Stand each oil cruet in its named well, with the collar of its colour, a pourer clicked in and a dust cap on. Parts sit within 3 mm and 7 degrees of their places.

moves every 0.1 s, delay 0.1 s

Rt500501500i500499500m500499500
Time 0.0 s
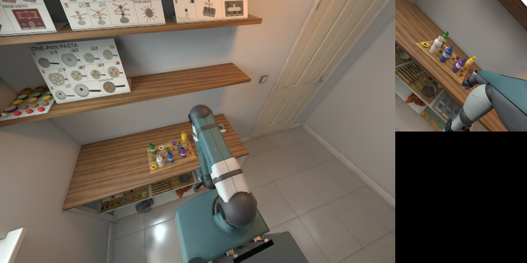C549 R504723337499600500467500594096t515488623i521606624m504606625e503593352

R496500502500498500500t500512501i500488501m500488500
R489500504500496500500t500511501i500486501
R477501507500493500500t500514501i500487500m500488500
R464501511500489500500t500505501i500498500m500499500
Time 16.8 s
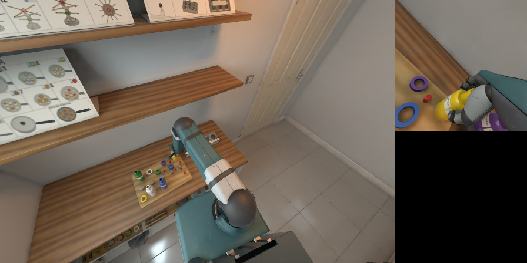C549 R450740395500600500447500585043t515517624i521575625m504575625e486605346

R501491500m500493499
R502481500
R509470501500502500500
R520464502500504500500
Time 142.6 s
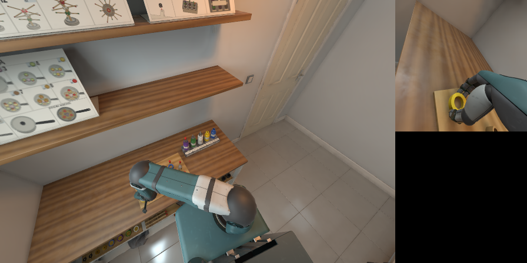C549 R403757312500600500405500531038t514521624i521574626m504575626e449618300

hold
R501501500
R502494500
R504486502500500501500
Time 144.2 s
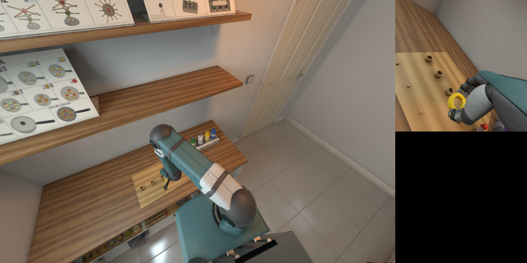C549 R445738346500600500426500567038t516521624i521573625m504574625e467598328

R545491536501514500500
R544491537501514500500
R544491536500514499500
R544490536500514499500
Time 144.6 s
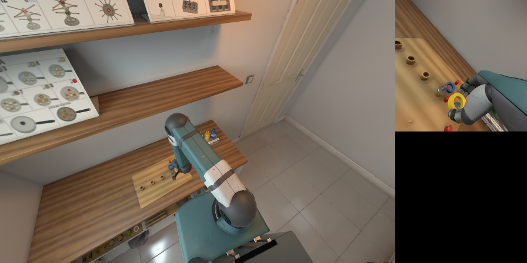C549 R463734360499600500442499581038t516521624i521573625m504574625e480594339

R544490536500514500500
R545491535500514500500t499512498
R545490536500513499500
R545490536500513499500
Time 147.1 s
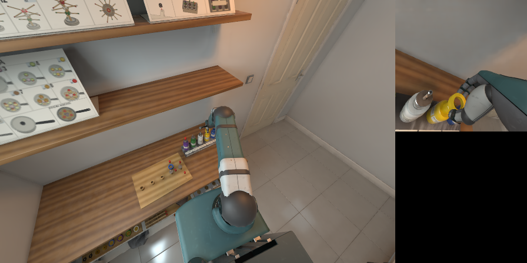C549 R521720444500600500496500600038t515520624i521573626m504574625e528600358

R500503499500501500500
R499506498
R499509498500500500500
R500510499500500500500
R500512500
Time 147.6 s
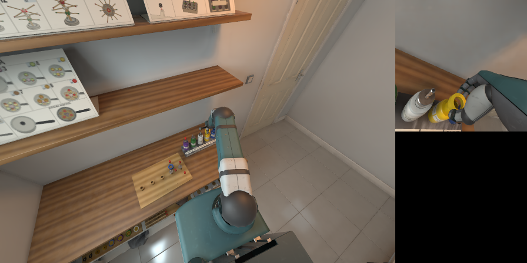C549 R521722444500600500497500600038t515520624i521573626m504574625e528602358

R500514500
R500514500
R500513499
R500509500
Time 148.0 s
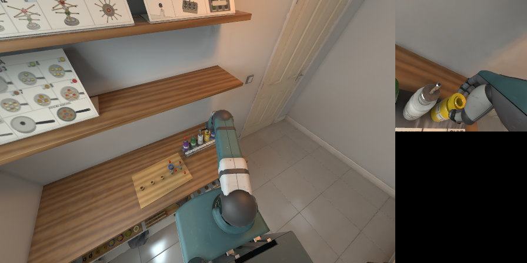C549 R521728444500600500497500600038t515520624i521573626m504574625e528607359

R500507499
hold
hold
Rt501509498i500495498
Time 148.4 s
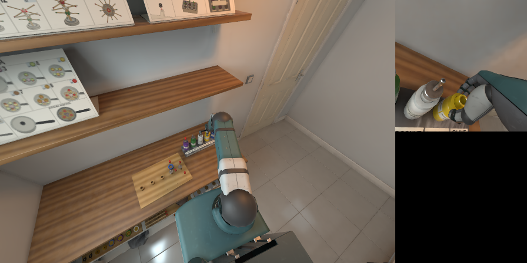C549 R521730443500600500497500600038t515520624i521573626m504574625e528609359

Rt501508499i500495499
Rt501506499i500497499m501497499
R500500500t500502500i500499500m500499500
Rt500499500i500501500m500501500
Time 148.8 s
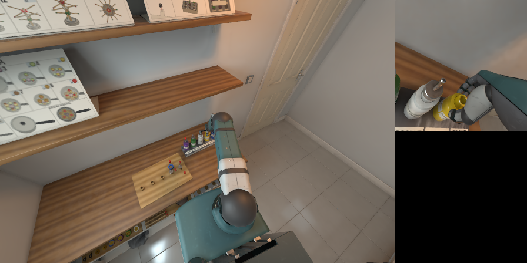C549 R521730443500600500497500600038t515520624i521573625m504574625e528609359

Rt500497500i500503500m500503500
R500499500t500495500i500505500m500505500
Rt500492500i500508500m500507500
Rt500495500i500505500m500504500
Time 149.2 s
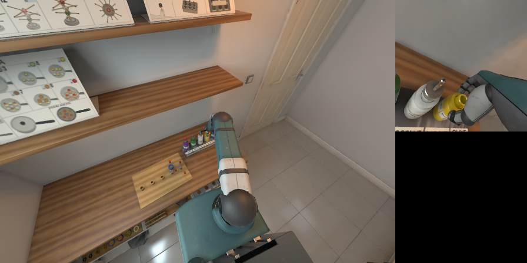C549 R521730443500600500497500600046t515516624i521577625m504578626e528609359

hold
R500499501t500498500i500501500m500501500
R500492501
R500483499t500499500
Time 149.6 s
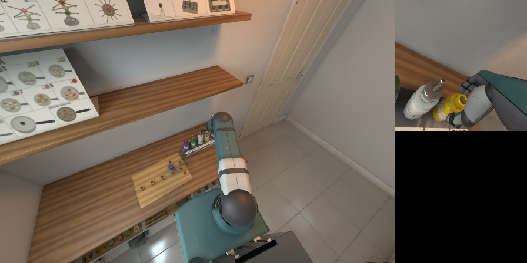C549 R521730443500600500497500600055t515512624i521582625m504582626e528609359

R500476492
R499475483
R497484467500499500500
R496496453
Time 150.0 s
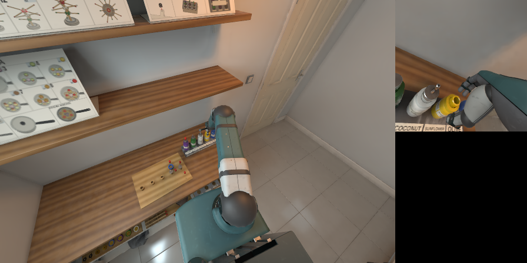C549 R521720439500600501497499600056t515511624i521582625m504582626e528599358

R494506446499498500500
R491511445499498500500
R485514447499496500500
R478515451499494500500
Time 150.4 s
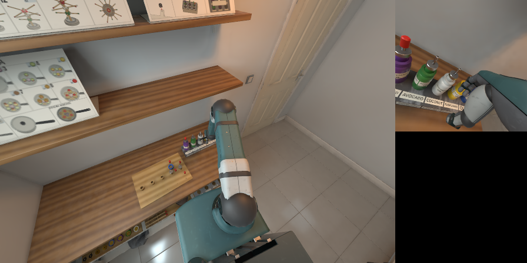C549 R518723416500600501494499600056t515511624i521582625m504582626e526589355

R470515455499493500500
R463516460499491500500
R457516465499489500500
R453515468500488500500
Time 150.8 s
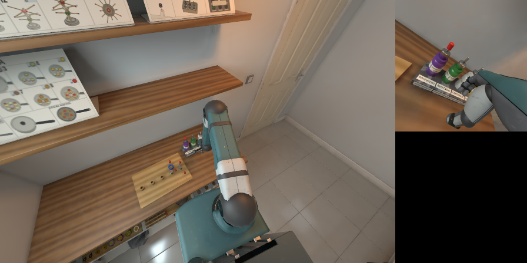C549 R505729398500600500482500598056t515511624i521582625m504582626e518589354

R452514470500488501500
R452515470500488501500
R451515470500487500500
R451515471499487500500
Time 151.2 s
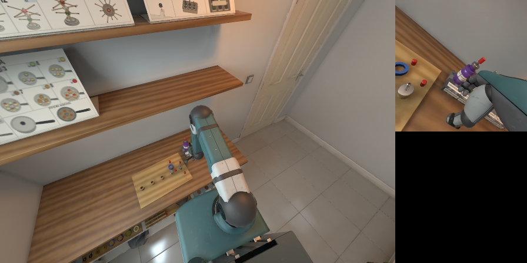C549 R485736385500600501465499594056t515511624i521582625m504582626e504594352

R451514471499487500500
R452515470500487501500
R453516471500487501500
R457518473500488501500
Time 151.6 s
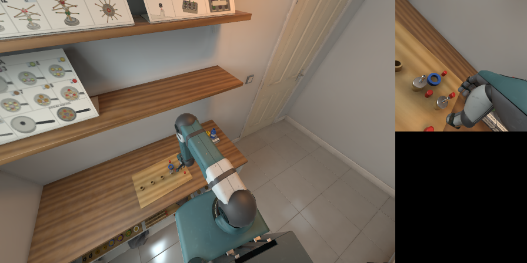C549 R465742373500600500447500585056t515511624i521582625m504582626e488600347

R470517481500492501500
R483514489500496501500
R492508495
hold
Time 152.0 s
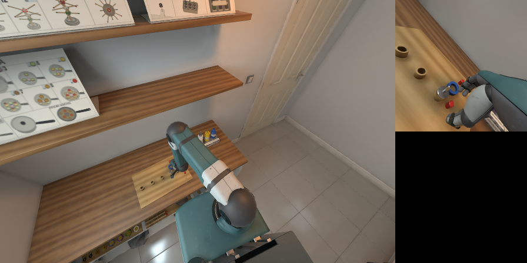C549 R455749366500600500439500579056t515511624i521582625m504582626e479608342

R499500499500500500500
R500500500
hold
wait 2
R500502500t500512500i500488500m500488500
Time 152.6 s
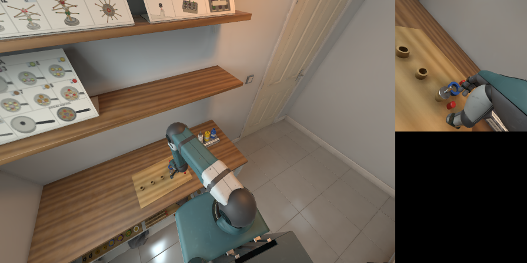C549 R454749366500600500439500579056t515511624i521582625m504582626e478608341

R500504500
R501505500t500512500i500488500m500488500
R501506500t500503500
R501506500t500503500
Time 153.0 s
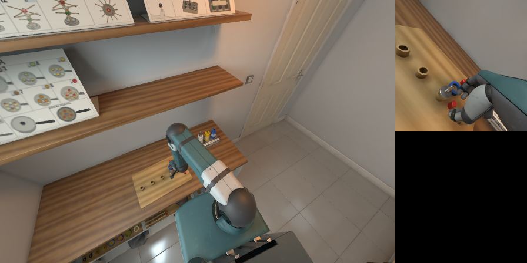C549 R454750366500600500439500579033t515522624i521570625m504570626e478610341

R500507500t500500499
R500506501t500505499i500496499m500498499
R500506500t500502500i500498500
R500507500t500506499i500496499m500498499
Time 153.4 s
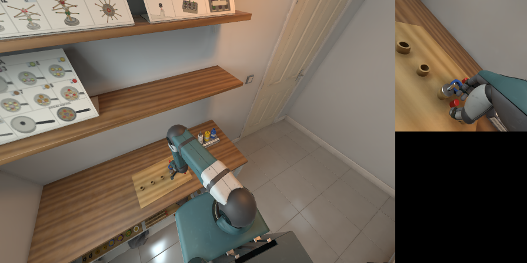C549 R454753366500600500439500579027t515525624i521567625m504567626e478613342

R500507500t501510498i499494499m500497499
R500505500t500499500i500502500m500501500
R501504500m500502501
Rt499494502
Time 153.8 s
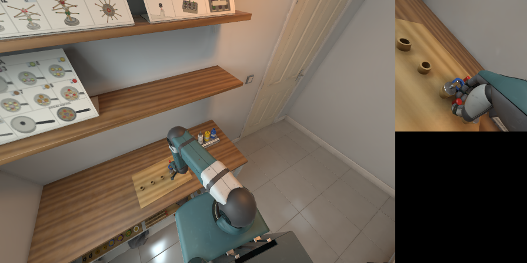C549 R454756366500600500439500579016t516532623i521562624m504565624e478615342

R500501500
hold
hold
Rt500507500i500496501m500495500
hold
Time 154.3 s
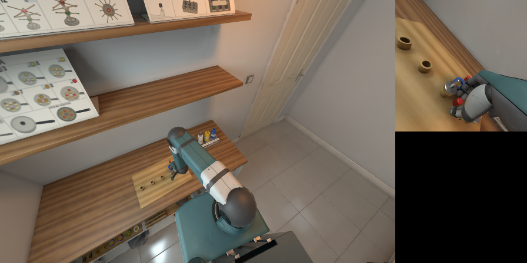C549 R454757366500600500439500579026t515526625i521567625m504567625e478616342

Rt500507500i500495500m500494500
Rt500506500i500493500m500494500
Rt500505500i500493500m500494500
Rt500505500i500493500m500494500
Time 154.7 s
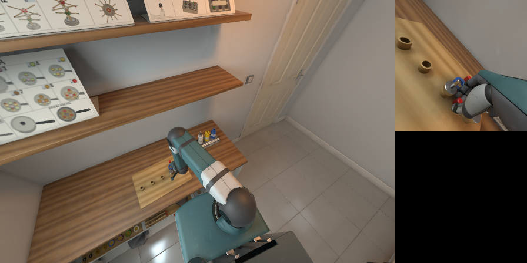C549 R454757366500600500439500579012t515534625i521561626m504560626e478616342

Rt500504498i500497498m500499499
Rt501509496i499495497m500499498
Rt501514495i499493497m500497498
hold
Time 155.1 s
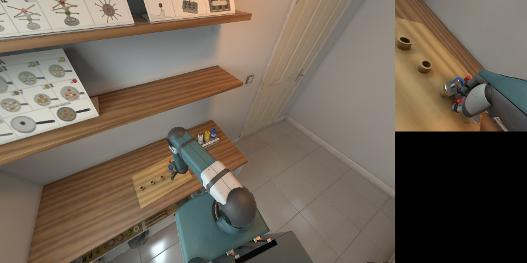C549 R454757366500600500439500579008t515535625i521558626m504558626e478616342

Rm501496498
Rt501511497i499491497
hold
hold
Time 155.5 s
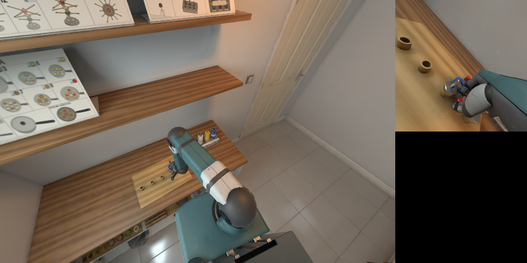C549 R454757366500600500439500579007t515536624i521559626m504559625e478616342

R500492500
R501482501
R502468503500501500500
R505458507499502500500
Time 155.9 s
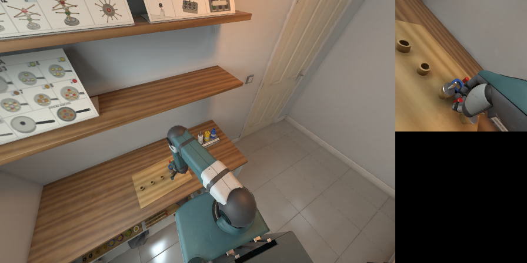C549 R455753366500600500439500579007t515536625i521558626m504559625e478612342

R509454516499504500500
R514455524500506500500
R518462532500507500500
R522468537500508499500
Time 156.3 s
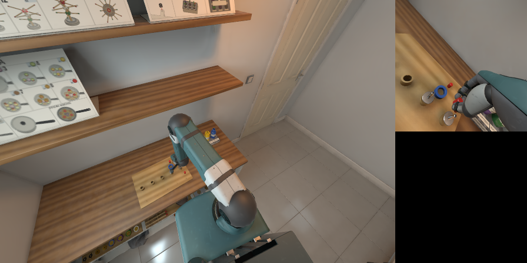C549 R458734373500600500443500582007t515536625i521558626m504559625e484594342

R524472540499509499500
R525475542500509500500
R526476543500509500500
R526476544500509500500
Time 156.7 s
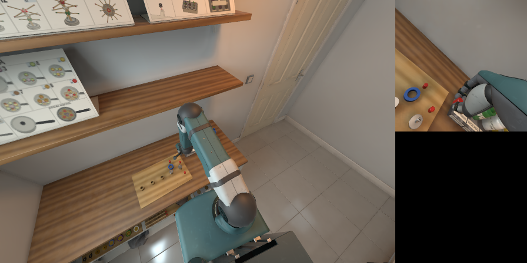C549 R467722389500600500454500589007t515536625i521558626m504559625e494584345

R526476543500508500500
R526476542500508500500
R526476543500507500500
R526479543500507500500
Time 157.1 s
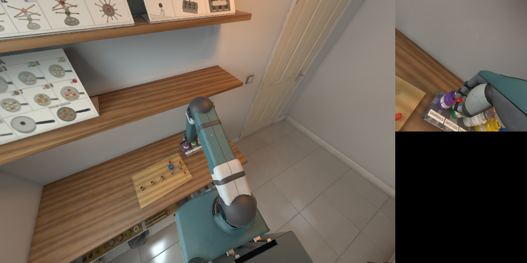C549 R478712407500600499466500594007t515536625i521558626m504559625e504579346

R525486540501506500500
R523493535501505500500
R515503523500503500500
R507509511500502500500
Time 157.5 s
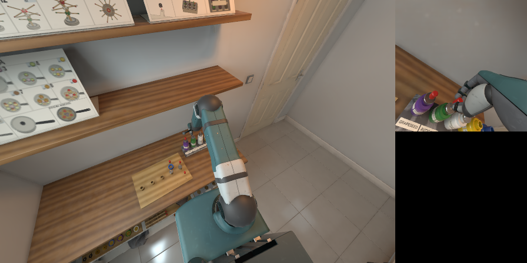C549 R488705424500600500475500597007t515536625i521558626m504559625e511580349

R503508504
R502505501
hold
hold
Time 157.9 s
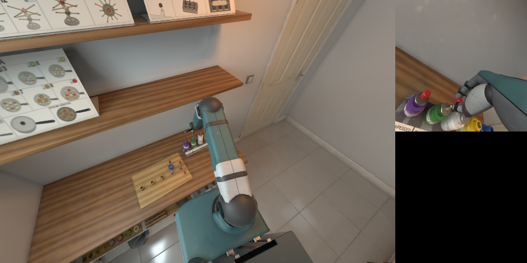C549 R490708427500600500477500597007t515536625i521558626m504559625e512583351

hold
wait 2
R500502499
R500505498
R500508499
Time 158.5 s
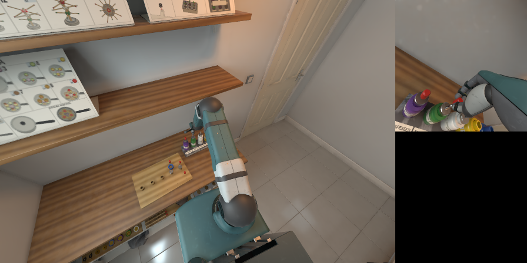C549 R490709427500600500477500597007t515536625i521558626m504559625e512584351

R500510499
R500511500
R500510500
R500510500
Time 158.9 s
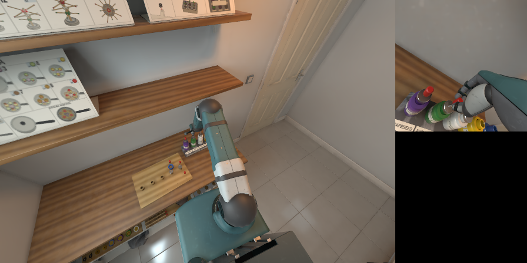C549 R490713426500600500477500597007t515536625i521558626m504559625e512587352

R500509500
R500505500
hold
Rt501512496i500492497m500497499
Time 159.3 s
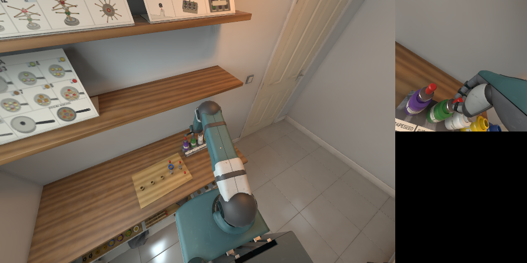C549 R490716426500600500477500597007t515536625i521558626m504558625e511589353

hold
Rt501509497i500494498m500498499
Rt500503499i499498499m500499499
R500499500t500499500i499501500m500501500
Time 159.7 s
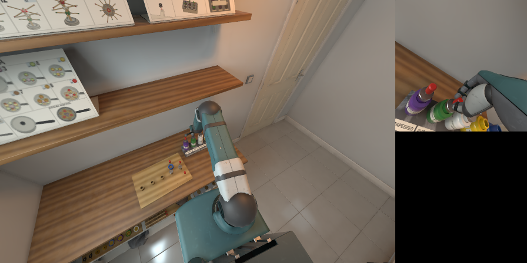C549 R490716426500600500477500597007t515536624i522558626m504559625e511589353

Rt500497500i499503500m500503500
Rt500495500i500505500m500505500
Rt500492500i500507500m500508500
Rt500494500i500505500m500504500
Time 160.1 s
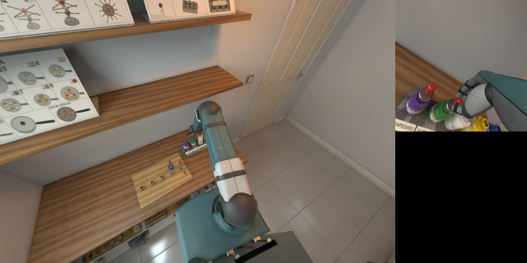C549 R490716426500600500477500597014t515533625i521562626m504562625e511589353

Rt500497500i500502500
R500499500t500495500i500504500m500504500
R500492500t500484500i500516500m500516500
R497486499500499500500t500484500i500516500m500516500
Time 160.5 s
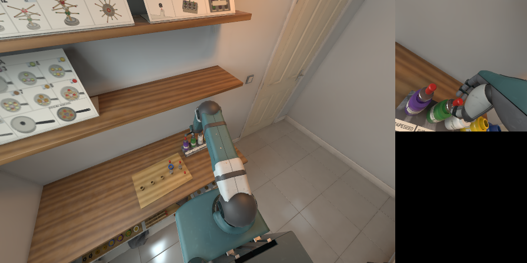C549 R490716426500600500477500597025t515527625i521567626m504567625e511589353

R487490493500496499500
R475500486500494499500
R463510481501491499500
R455517477501487498500
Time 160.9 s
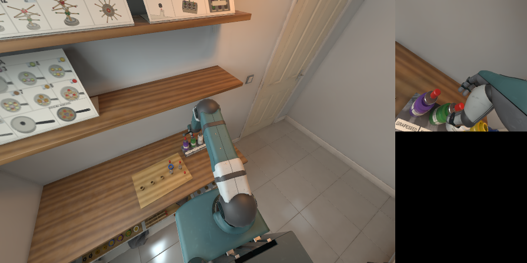C549 R484713424501600500472500596056t515512625i521582626m504583625e508586351

R452522473501485497500
R452522472502484497500
R455523468503483496500
R459523463503483496500
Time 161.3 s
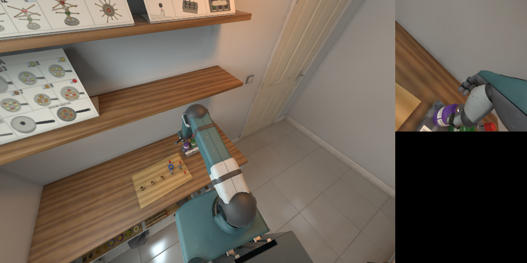C549 R465721413505600503453500588057t515511625i521583626m504583625e497591349

R465523457503484496500
R471523453503484496500
R477523451503485497500
R482524449503486497500
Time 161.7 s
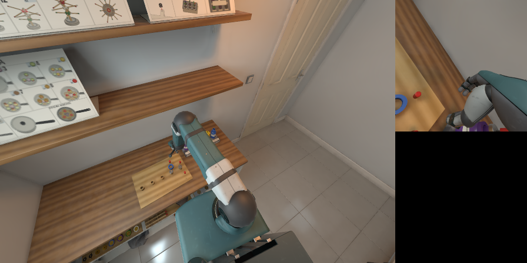C549 R451731396510599509432500574057t515511625i521583626m504583625e486597344

R485529452502488498500
R487532459501490499500
R492529474500494499500
R496521488500497500500
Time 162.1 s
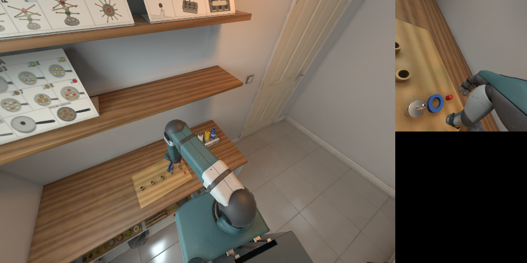C549 R445743377511598515420500560057t515511625i521583626m504583625e477605340

R498512496
hold
hold
hold
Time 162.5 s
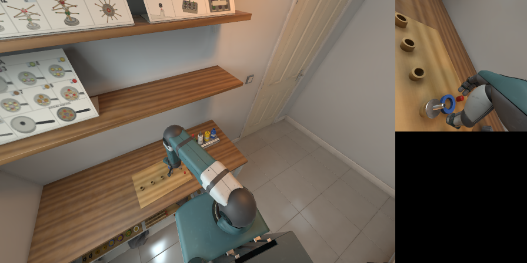C549 R444749374511598515419500558057t515511625i521583626m504583625e475610339

hold
R499504500
R499510500
R499516500
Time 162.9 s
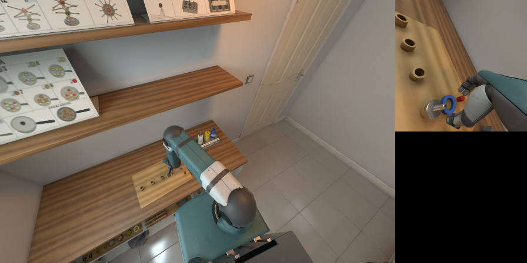C549 R443750374511598515419500558057t515511625i521583626m504583625e475611339

R498518501
R499515500
R500509500
R500504500
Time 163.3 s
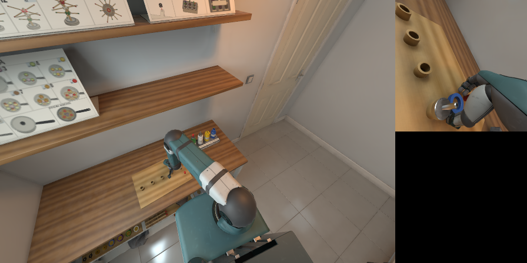C549 R443757374511598515419500558057t515511625i521583626m504583625e475617339

hold
R500500500
hold
Rt500507500i500495500m500494500
Rt500513500i500489500m500488500
Ri500488500m500488500
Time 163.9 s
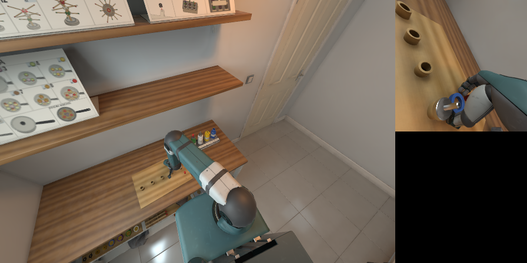C549 R443757374511598515419500558055t515512625i521582626m504582625e475619339

Rt500501500i500499500m500499500
Rt501504499i500498499m500500499
Rt501510498i500496499m500499499
Rt501513497i500492498m500496499
hold
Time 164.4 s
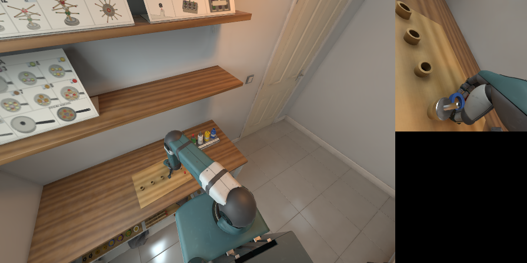C549 R443757374511598515419500558039t515520624i521574625m504575625e475619339

Rt500512498i500491498m500494499
hold
hold
R500492500
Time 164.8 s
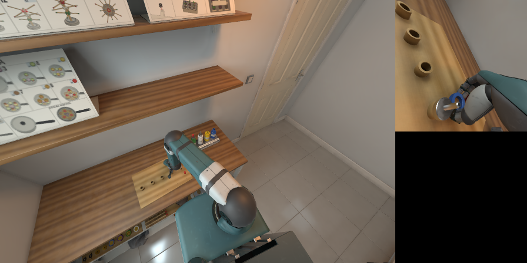C549 R443757374511598515419500558038t515521624i521573625m504574625e475619339

R502481501
R510469506500503500500
R520462512500505500500
R532466520500508500500
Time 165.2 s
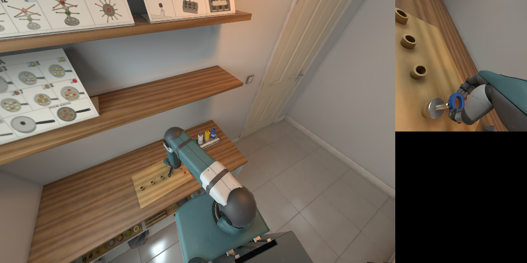C549 R445750375511598515420500559038t515521624i521573625m504574625e476611340

R541474525500510500500
R547482528499512500500
R548486530499512499500
R549488530500512499500
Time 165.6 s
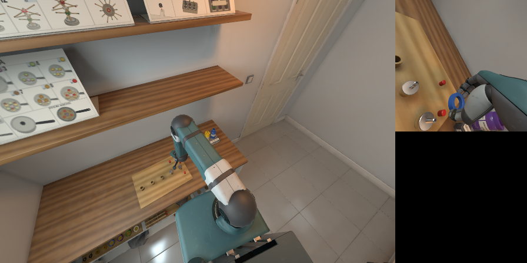C549 R460738384512598513429499570038t515521624i521573625m504574625e486599345

R550488530500512500500
R550489530500512500500
R550488530500512500500
R550488530500512500500
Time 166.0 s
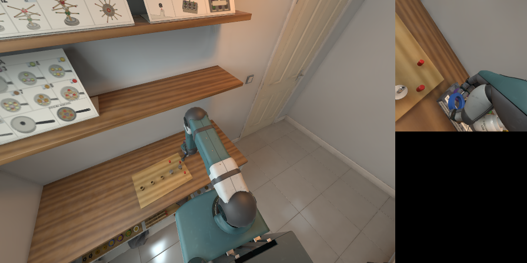C549 R480733397515598510442500582038t515521624i521573625m504574625e500595351

R550488530500511499500
R550488530500511499500
R550488529500511500500
R550489530501510500500
